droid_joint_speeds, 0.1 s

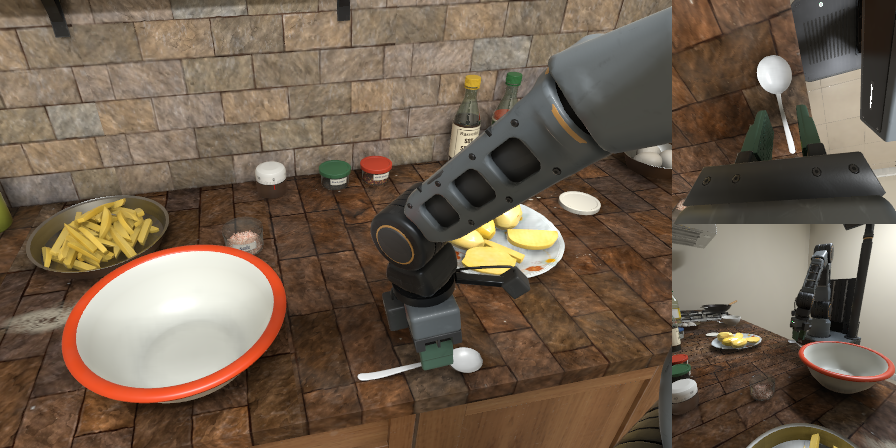R joints -25 4 137 -14 45 -50, 327 88 53, -2 -19 -98, -100 9 0, 31. Torso joints 502. Camera -62 287 526, 81 -16 -57, -21 -98 -1

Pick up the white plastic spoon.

[0.01, 0.09, 0.00, -0.03, -0.09, -0.01, 0.67, 0.000]
